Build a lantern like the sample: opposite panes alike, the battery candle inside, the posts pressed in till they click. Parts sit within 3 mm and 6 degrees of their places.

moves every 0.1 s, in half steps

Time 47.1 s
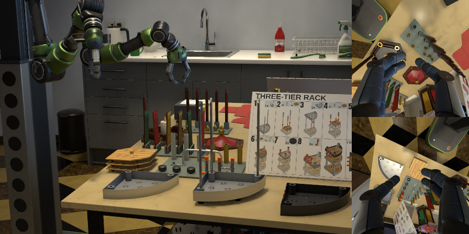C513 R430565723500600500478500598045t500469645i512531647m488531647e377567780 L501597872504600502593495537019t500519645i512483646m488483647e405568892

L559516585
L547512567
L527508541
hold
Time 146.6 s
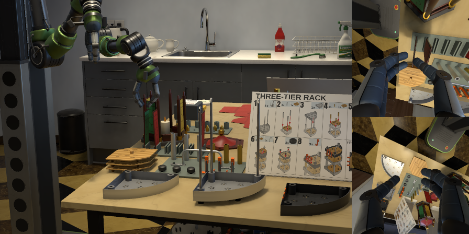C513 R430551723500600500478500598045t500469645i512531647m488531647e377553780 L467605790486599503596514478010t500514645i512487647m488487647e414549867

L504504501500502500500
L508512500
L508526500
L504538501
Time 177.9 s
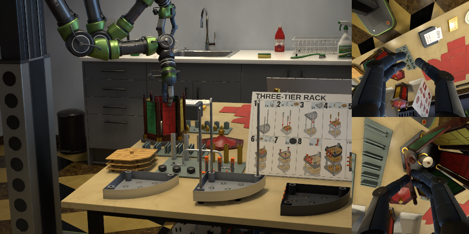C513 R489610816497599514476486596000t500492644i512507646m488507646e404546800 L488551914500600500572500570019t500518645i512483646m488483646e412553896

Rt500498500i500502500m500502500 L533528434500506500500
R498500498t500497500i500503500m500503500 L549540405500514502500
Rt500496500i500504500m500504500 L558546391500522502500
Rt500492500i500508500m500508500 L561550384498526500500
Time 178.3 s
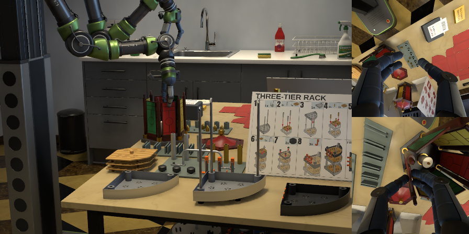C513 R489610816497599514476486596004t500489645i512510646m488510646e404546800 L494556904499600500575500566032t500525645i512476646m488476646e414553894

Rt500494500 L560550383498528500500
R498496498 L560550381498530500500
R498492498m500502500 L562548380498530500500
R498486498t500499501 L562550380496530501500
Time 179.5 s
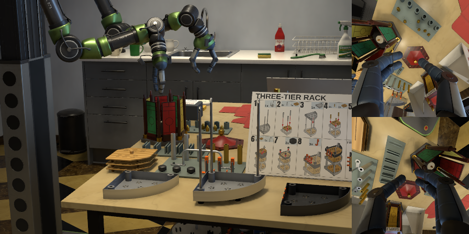C513 R481593802498599513477487596019t500482646i512518647m488517647e393550794 L526581846496600500597504522033t500525645i512476646m488475646e436544876

R432444396492500500500 L563550384498530500500
R430444396492500500500 L562548388498528500500
R430444396492502500500 L559546393498528500500
R430444394492502500500 L552538409498524500500
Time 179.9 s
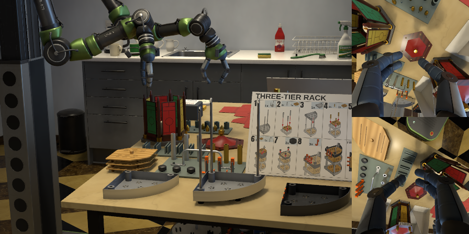C513 R469582783498600509477491597019t500482646i512518647m488517647e384553790 L538590825494600501600506504033t500525645i512476646m488475646e448535866

R430446394494502499500 L540530428498518498500
R430446396494500499500 L523518456498512498500
R430446396492500500500 L510508479
R429444399492500500500
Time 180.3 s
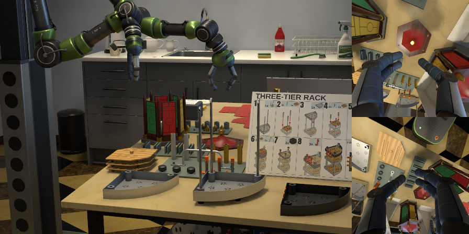C513 R458573765499600506477494597019t500482646i512518647m488517647e377554788 L543595816494600501600506495033t500525645i512476646m488475646e455527860

R429444399491502498500
R429444399492502500500
R430444396492502500500
R432444396
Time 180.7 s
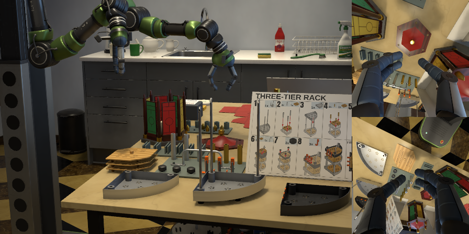C513 R448565750500600502478498598019t500482646i512518646m488517647e373554787 L543595815494600500600506495033t500525645i512476646m488475646e455527860

R432444396
R433446400
R435448406
R444454422
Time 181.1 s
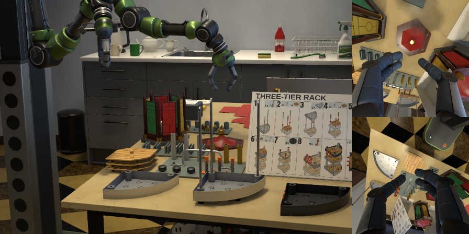C513 R436556731500600501478499598019t500482646i512518647m488517647e375554783 L543595815494600500600506495033t500525645i512476646m488475646e455527860

R454464438
R472476463
R484488483 L498498502
hold
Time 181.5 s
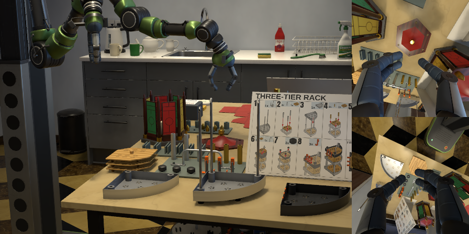C513 R431551723500600501478499598019t500482646i512518647m488517647e377553780 L543595815494600500600506495033t500525645i512476646m488475646e455527860

hold
hold
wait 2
R499498504 L497496505
R499498506
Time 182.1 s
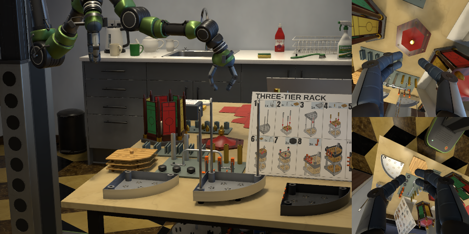C513 R431551723500600500478500598019t500482646i512518647m488517647e377553780 L543595816494600500600506495033t500525645i512476646m488475646e455527860

hold
hold
hold
hold
R498500502 L498500502
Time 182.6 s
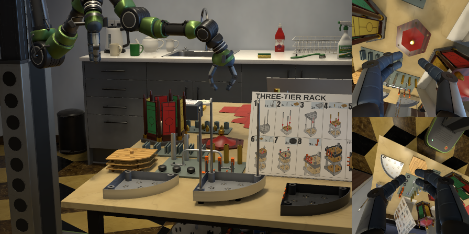C513 R431551723500600500478500598019t500482646i512518647m488517647e377553780 L543594816494600500600506495033t500525645i512476646m488475646e455527861

R498508502e502510500 L498508502e505504497
R498522502e502522498 L498522502e505518497
R498538502e502538498 L498538502e503534497
R498552502e500548500 L498552502e505544497
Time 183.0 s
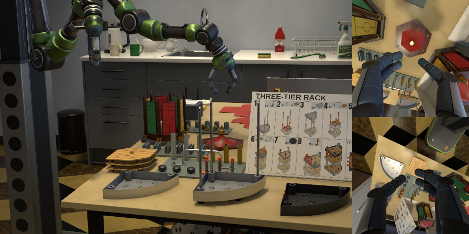C513 R431555723500600500478500598019t500482646i512518647m488517647e377556780 L543599816494600500600506495033t500525645i512476646m488475646e455530860

R498562502e497554503 L498562502e505548497
R498564502e497556503 L498562502e505550497
R498560502e498556502 L497558503e503550497
R498552502e502554500 L497552503e503550497
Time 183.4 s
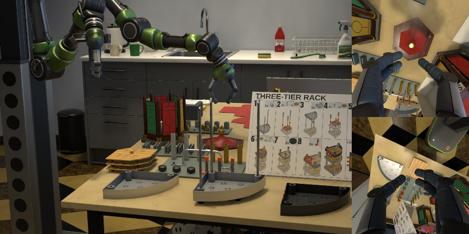C513 R431566723500600500478500598019t500482646i512518647m488517647e376565781 L543609816494600500600506495033t500525645i512476646m488475646e455538860

R498550502e502552498 L497550503e503548497
R498548502e503552497 L498548500e503548497
R498552500e502554500 L498552500e503548497
R498552500e502554500 L498552500e503550497
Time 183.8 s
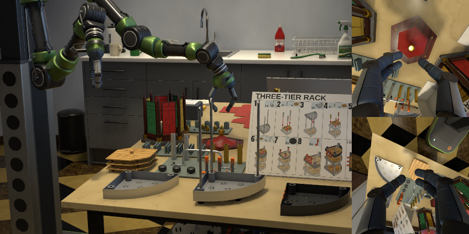C513 R431574723500600500478500598019t500482646i512518647m488517647e376574781 L543618816494600500600506495033t500525645i512476646m488475646e455547860

R498552500e502554498 L498550502e504550499
R497550503e503554497 L498550502e504550499
R497552503e502554500 L498552502e504550499
R498550502e503554497 L498552502e504550499
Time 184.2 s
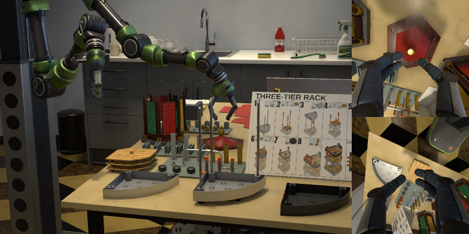C513 R431582723500600500478500598019t500482646i512518646m488517647e376583781 L543625816494600500600506495033t500525645i512476646m488475646e455556860

R498546502e505554495 L498546502e502552500
R498534502e510548492 L498534502e502548500
R498520502e509532494 Le502532500
hold
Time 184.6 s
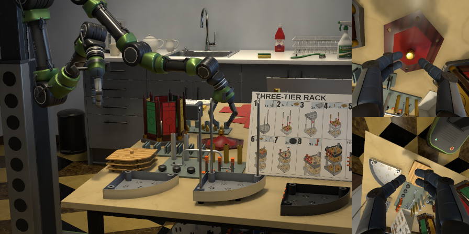C513 R431588723500600500478500598019t500482646i512518647m488517647e377590780 L543632816494600500600506495033t500525645i512476646m488475646e455564860

hold
L497500503
hold
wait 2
R498496502 L498496500
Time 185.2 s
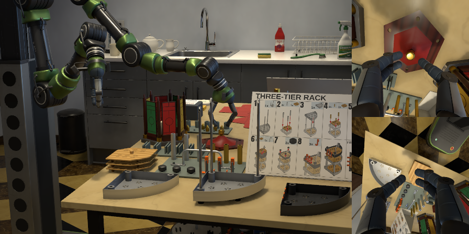C513 R431589723500600500478500598019t500482646i512518647m488517647e377591780 L543632816494600500600506495033t500525645i512476646m488475646e455565861

R498488502e502490500 L498488500e503484497
R498474502e502474500 L498474502e503470497
R498458502e500458500 L498458502e503454497
R498444502e503448497 L498442502e504444499
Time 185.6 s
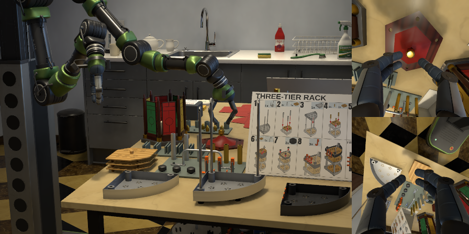C513 R431586723500600500478500598019t500482646i512518647m488517647e377588780 L543630816494600500600506495033t500525645i512476646m488475646e455562861

R498432502e508442492 L498430502e502442500
R498432500e509442494 L498432502e504440499
R498438500e505442497 L497438503e504440499
R497440503e503442497 L497440503e503440497
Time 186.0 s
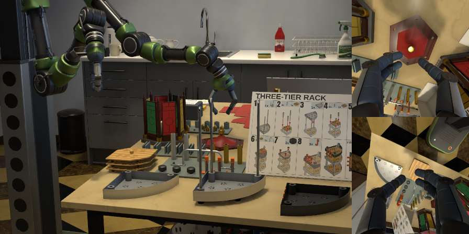C513 R431575723500600500478500598019t500482646i512518647m488517647e378578779 L543618816494600500600506495033t500525645i512476646m488475646e455553861

R497444503e500444500 L497444503e503440497
R497442503e502444500 L498442502e503440497
R498444502e502444500 L498444502e503440497
R498444502e502444500 L498444502e505440497
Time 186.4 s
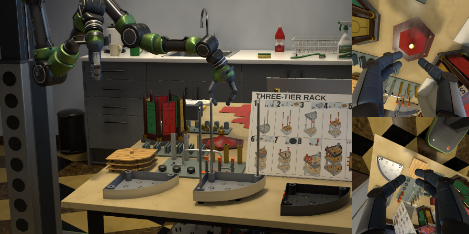C513 R431565723500600500478500598019t500482646i512518646m488517647e378569779 L543609816494600500600506495033t500525645i512476646m488475646e455543861

R498444502e500444500 L498444502e503440497
R498444502e500444500 L498444502e503440497
R498444502e502444500 L498442502e503440497
R498448502e498446500 L497448503e503440497
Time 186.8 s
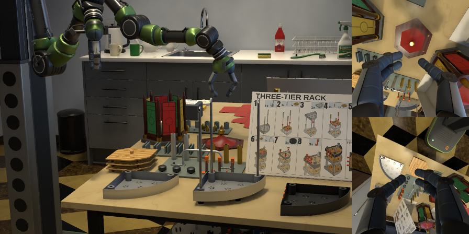C513 R431558723500600500478500598019t500482646i512518647m488517647e378560779 L543601816494600500600506495033t500525645i512476646m488475646e455534861

R498458502e493448506 L497458503e505440497
R498474502 L497474503
hold
hold
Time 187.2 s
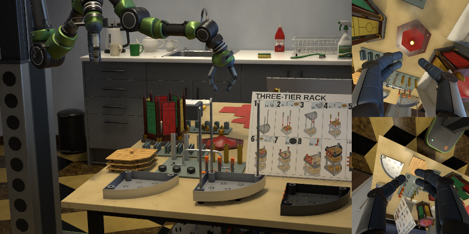C513 R431551723500600500478500598019t500482646i512518647m488517647e377554780 L543595816494600500600506495033t500525645i512476646m488475646e455527861

hold
R514510536t500498500i500501500m500501500 L481482533
R528526572502500500500t500497500i500502500m500503500 L461468566500498500500
R539540604504498501500 L444456598500494500500
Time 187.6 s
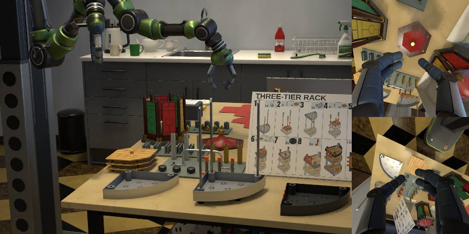C513 R433553727500600501478499598021t500480646i512518647m488518647e376554782 L541593819494600500600506495033t500525645i512476646m488475646e451532864

R545548621 L435448614500488500500
R548550627504500501500i500501500 L432446621500480500500
R552554626506500501500 L432448621500474500500
R551556624 L432448619502470500500
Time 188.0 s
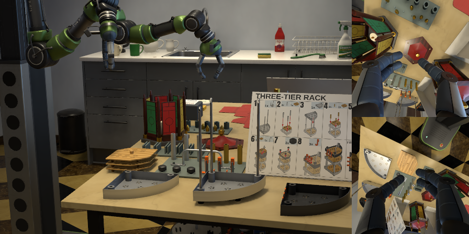C513 R441561747499600503478497598024t500479646i512520647m488520647e371554787 L531585838495600499600505504033t500525645i512476646m488475646e439543875

R551556622506498501500 L433448617502468500500
R551556622506498501500 L431448617502468498500
R551554624506498501500 L432448619502466498500
R550554626506500501500 L430448620502466500500
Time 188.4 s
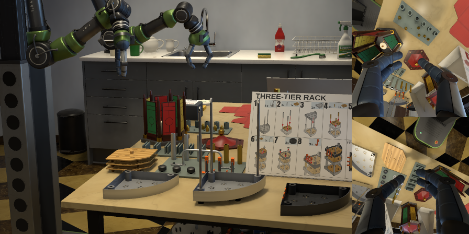C513 R450571767498600505477494597024t500479646i512520647m488520647e371554788 L520576857497600499597503522033t500525645i512476646m488475646e428549883

R550554626506500499500 L432448619502468500500
R550554626506500499500 L432448619502468500500
R550554624506498501500 L431448617502468500500
R550552626506498501500 L431448617502468500500
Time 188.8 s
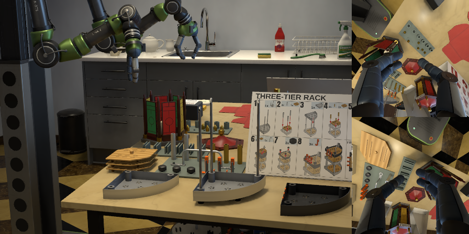C513 R458580788498600508477492597024t500479646i512520647m488520647e376554790 L509568876498600499592502539033t500525645i512476646m488475646e420552889

R548550627508500500500 L431448617502468500500
R546546627 L431448617502468500500
R544544630506500501500 L433446617502468500500
R544542630506498501500 L435446614502468500500
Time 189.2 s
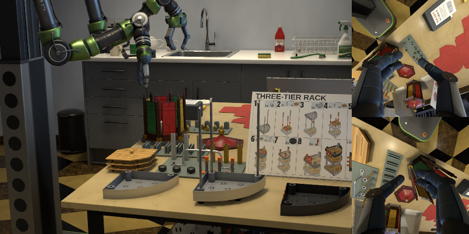C513 R467588809497599511477489597024t500479646i512520647m488520647e384553795 L499560895499600499583501555033t500525645i512476646m488475646e414553893

R543540632 L438450610502468500500
R541536632 L447458593502474500500
R539532635 L456466573502478500500
R537528633 L473476545
